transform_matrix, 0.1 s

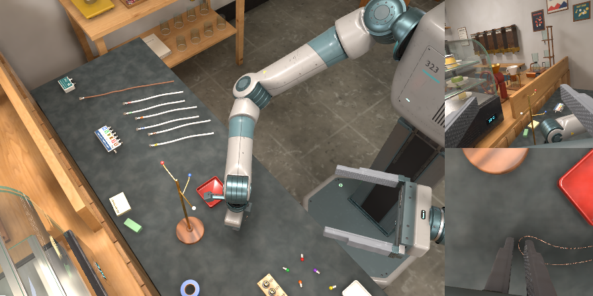R 611 -198 21, 0 0 -100, -78 -63 0, 17. L 553 40 534, 56 -82 -7, -82 -57 0, 128. Camera 909 165 1221, -31 -44 -84, -80 61 -3
right matrix: 0.628 -0.778 -0.003 0.611 -0.778 -0.628 -0.002 -0.198 0.000 0.004 -1.000 0.021; gripper: 0.017
left matrix: 0.043 -0.824 0.565 0.553 -0.059 -0.567 -0.822 0.040 0.997 0.002 -0.073 0.534; gripper: 0.128

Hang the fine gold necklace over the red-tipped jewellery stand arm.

right matrix: 0.628 -0.778 0.000 0.611 -0.778 -0.628 -0.002 -0.198 0.002 0.001 -1.000 0.011
left matrix: 0.041 -0.824 0.565 0.553 -0.058 -0.566 -0.822 0.040 0.997 0.001 -0.071 0.534
